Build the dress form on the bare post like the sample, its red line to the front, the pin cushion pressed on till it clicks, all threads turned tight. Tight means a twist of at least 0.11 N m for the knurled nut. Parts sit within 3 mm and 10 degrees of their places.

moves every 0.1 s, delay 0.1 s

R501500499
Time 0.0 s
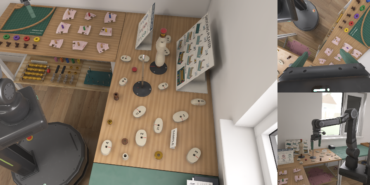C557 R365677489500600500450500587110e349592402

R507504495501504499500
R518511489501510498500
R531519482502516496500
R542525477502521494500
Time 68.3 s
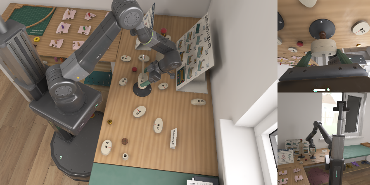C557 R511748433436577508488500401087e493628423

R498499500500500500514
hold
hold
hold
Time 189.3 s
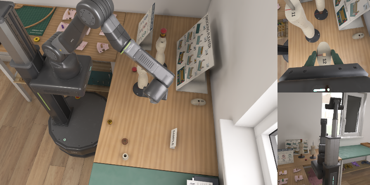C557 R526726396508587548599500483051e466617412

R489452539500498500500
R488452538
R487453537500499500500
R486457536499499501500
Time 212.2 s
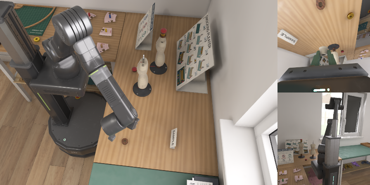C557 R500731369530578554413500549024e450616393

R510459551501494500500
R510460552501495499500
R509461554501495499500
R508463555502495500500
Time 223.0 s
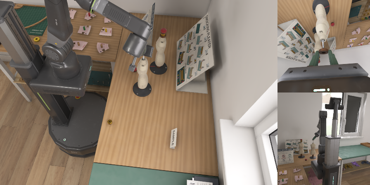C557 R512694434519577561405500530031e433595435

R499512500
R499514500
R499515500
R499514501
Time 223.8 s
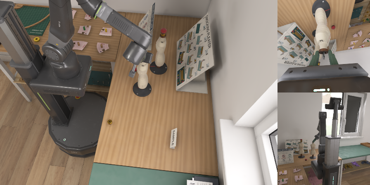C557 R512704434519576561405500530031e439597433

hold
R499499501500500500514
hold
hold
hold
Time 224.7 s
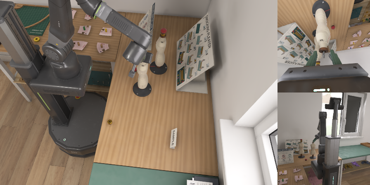C557 R511701432519576562405500530045e438597433

R487505482495499502500
R483520478492499502500
R478531474490499502500
R474539469488498503500
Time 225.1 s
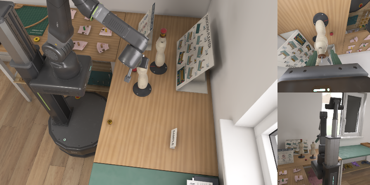C557 R505706423516582555404500528045e437596431

R471542465487497504500
R469544464486496504500
R468544464485496503500
R468544465486495503500
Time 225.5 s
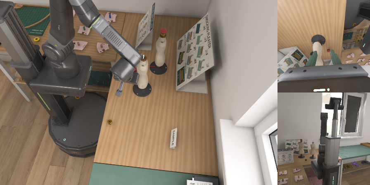C557 R492725408510592539403500524045e441599426

R469544465486494503500
R470544464486493502500
R469543464486492502500
R469542464486491502500
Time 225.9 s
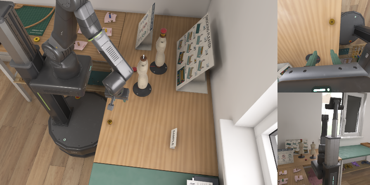C557 R479744392503598521401500514045e449604417

R470540465486491501500
R476536471488492500500
R483532480491494500500
R491527489494497500500
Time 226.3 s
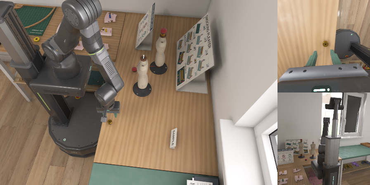C557 R467761378500600504400500502045e457613405

R496522497
R499512500
hold
hold
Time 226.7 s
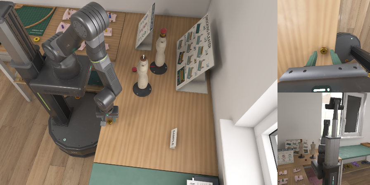C557 R466769376500600500400500500045e463620400

R499499501
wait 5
R500505500
R500511500
R499511500
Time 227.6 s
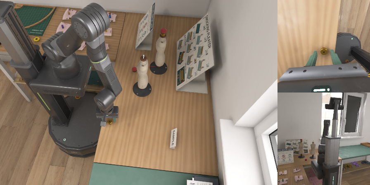C557 R466770376500600500400500500045e463621399

R499507500
R499503501
hold
hold
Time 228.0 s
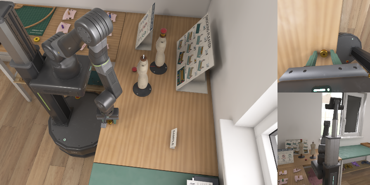C557 R466773376500600500400500500045e466624397

R499499501500500500468
hold
hold
hold
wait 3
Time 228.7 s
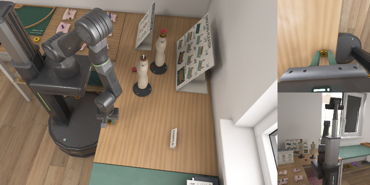C557 R466773376500600500400500500025e466624397

hold
R500488502500499500500
R502475504500498500500
R508467511500494500500
R514464519501489500500
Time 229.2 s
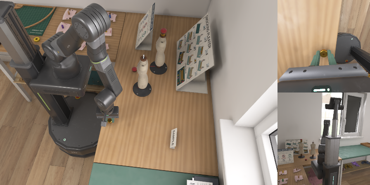C557 R466768377500600500400500499025e462620400

R521459527501484500500
R525456533501481500500
R527453535501481500500
R526452533501482500500
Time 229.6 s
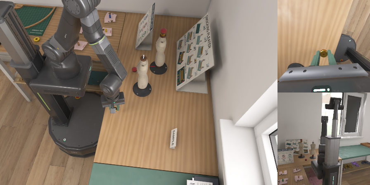C557 R475751387500600501403500477025e454607417

R526451532501482500500
R525452532501482500500
R526452533500482500500
R526452533500482499500
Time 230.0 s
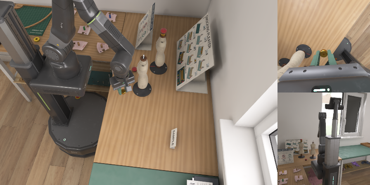C557 R487730401499600501413500451025e441598433

R526452533500482499500
R526452533500482500500
R526452533500482500500
R525453533500483499500
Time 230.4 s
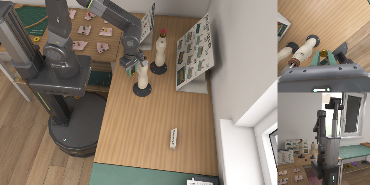C557 R499708416499600500430499429025e430593442

R522457531500485499500
R519462526501487500500
R515471520501489500500
R510481514500493500500
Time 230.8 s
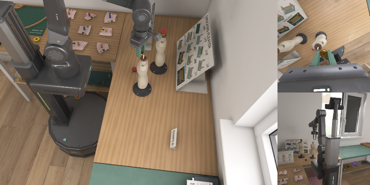C557 R509689429500600500448500414025e426592446

R505490507500497500500
hold
hold
hold
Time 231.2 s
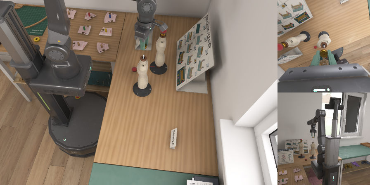C557 R512684433500600500454500411025e426592447

hold
hold
hold
R499500499
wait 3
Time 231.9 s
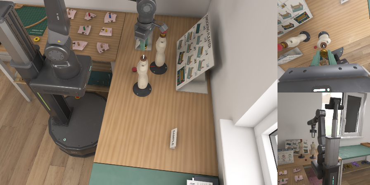C557 R512684433500600500454500411025e426592447

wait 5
R498509500
R498518500
R499521500
R500519500
R499516500
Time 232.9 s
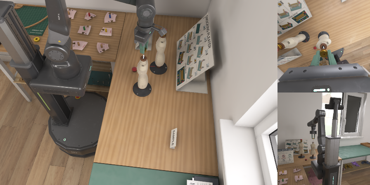C557 R511691433500600500454500411025e429593447

R499511500
R499505500
R499501500
hold
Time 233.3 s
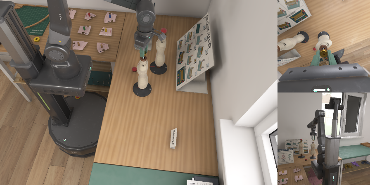C557 R512696433500600500454500411025e431594447

hold
R499500500
R499502500
R499504500
R499504500
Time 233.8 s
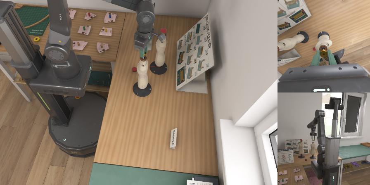C557 R511697433500600500454500411025e431594447

R499504500
R499504500
R499504500
R499504500
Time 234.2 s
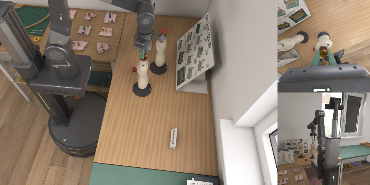C557 R511699433500600500454500411025e432594447

R499504500
R499504500
R499504500
R499504500
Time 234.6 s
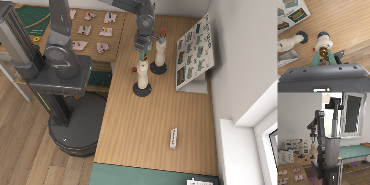C557 R512701433500600500454500411025e434594447

R499503500
R499499500
hold
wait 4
R499499500500523500500
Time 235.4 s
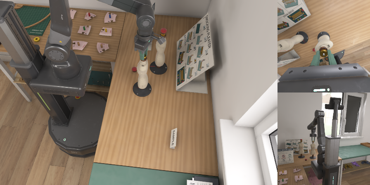C557 R512702433500600500454500411025e434594447

R499499500500547500500
R499499500500555500500
R499499500500555500500
R499499500500556500500
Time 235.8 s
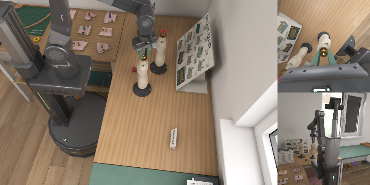C557 R512702433500600500409500458025e434594447

R499499500500556500500
R499499500500556500500
R499499500500556500500
R499500500500556500500
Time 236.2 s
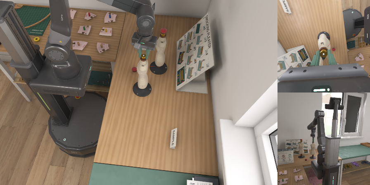C557 R512702433500600500408500540025e434594447

R499500500500556500500
R499500500500556500500
R499500500500556500500
R499500500500556500500
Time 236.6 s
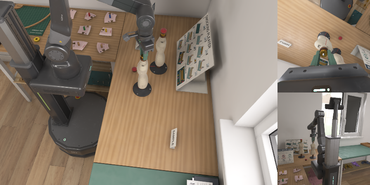C557 R512702433500600500470500595025e434594447

R499500500500556500500
R499500500500556500500
R499500500500556500500
R499500500500556500500
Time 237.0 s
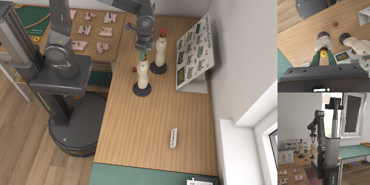C557 R512702433500600500551500586025e434594447

R499500500500556500500
R499500500500556500500
R499500500500556500500
R499500500500556500500
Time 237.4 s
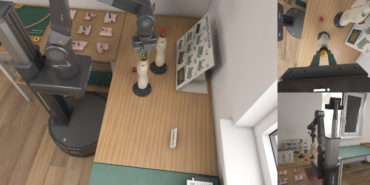C557 R512702433500600500598500518025e434594447

R499500500500556500500
R499500500500556500500
R499500500500556500500
R499500500500556500500
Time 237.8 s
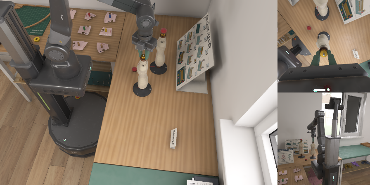C557 R512702433500600500579500438025e434594447

R499500500500553500510
R499500500500533500509
R499500500500511500500
hold
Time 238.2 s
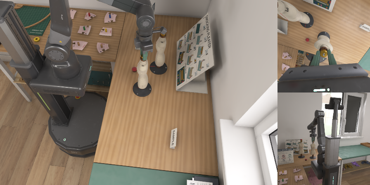C557 R512702433500600500529500404025e434594447

R499500500500500500500
hold
hold
hold
R499499500500476500500
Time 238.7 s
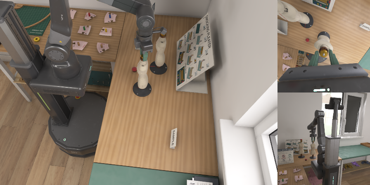C557 R511702433500600500529500404034e434594447

R499499500500452500500
R499499500500443500500
R499500500500443500500
R499500500500443500500
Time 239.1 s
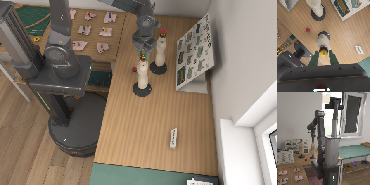C557 R511702433500600500583500444034e434594447

R499499500500443500500
R499499500500442500500
R499500500500442500500
R500500500500443500500
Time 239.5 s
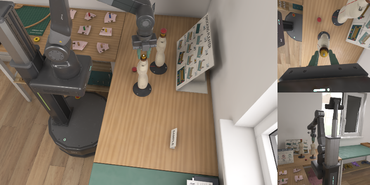C557 R511702433500600500596500527034e434594447

R500499500500443500500
R499499500500443500500
R499499500500443500500
R499500500500443500500
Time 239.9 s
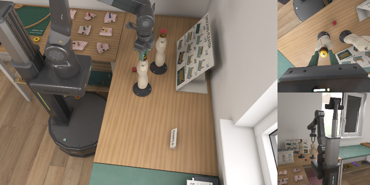C557 R511702433500600500542500591034e434594447

R499500500500443500500
R499500500500442500500
R499499500500442500500
R499499500500443500500
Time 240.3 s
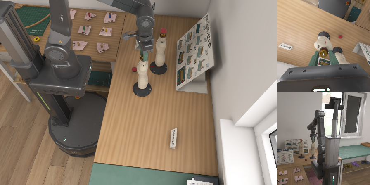C557 R511702433500600500457500590034e434594447

R499499500500443500500
R499500499500443500500
R499500499500443500500
R500499500500443500500
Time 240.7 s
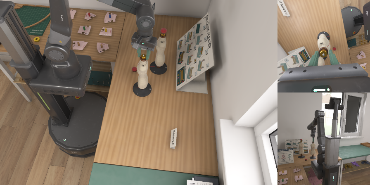C557 R511702433500600500404500526034e434594447

R500499501500442499500
R499500500500442499500
R498500500500447500481
R499499500500467500500
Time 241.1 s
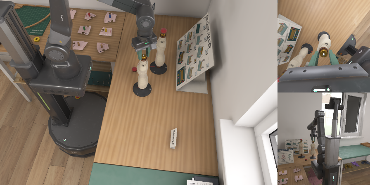C557 R511702433500600500417500444034e434594447

hold
hold
R499500500500500500500
hold
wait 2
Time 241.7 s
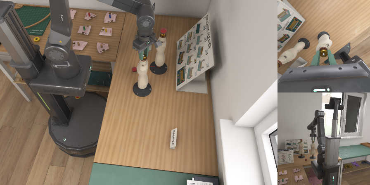C557 R512702433500600500430500429025e434594447

R499500500500524500500
R499500500500548500500
R499500500500557500500
R499500500500557500500
